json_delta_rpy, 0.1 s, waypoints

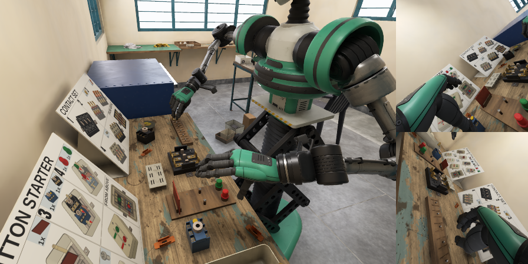R 395 -228 79, 39 -1 -92, 66 70 27, 15, tips 15 32 124, 24 62 125, 6 62 125, -10 40 66, -22 39 60. L 424 303 157, 45 -31 -84, -68 49 -54, 96, tips 15 12 123, 21 -106 124, 4 -106 125, -13 -107 122, -28 -104 102. Base. Camera 607 627 504, -30 -81 -50, -94 33 2

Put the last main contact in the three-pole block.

{"right": {"position": {"x": 2.2, "y": -50.8, "z": -2.0}, "rotation": {"roll": 6.1, "pitch": 9.4, "yaw": -24.2}, "grip": 0.15, "thumb": {"thumb_x": -0.7, "thumb_y": 0.3, "thumb_z": 0.0}, "index": {"index_x": 0.0, "index_y": -0.4, "index_z": 0.0}, "middle": {"middle_x": 0.0, "middle_y": -0.5, "middle_z": 0.0}, "ring": {"ring_x": -0.1, "ring_y": 0.2, "ring_z": -0.6}, "little": {"little_x": 0.2, "little_y": 0.0, "little_z": 0.1}}, "left": {"position": {"x": 0.2, "y": -0.7, "z": -0.1}, "rotation": {"roll": 0.0, "pitch": 0.0, "yaw": 0.5}}, "base": {"forward": -0.2, "left": -0.4, "turn_left": 0.0}}
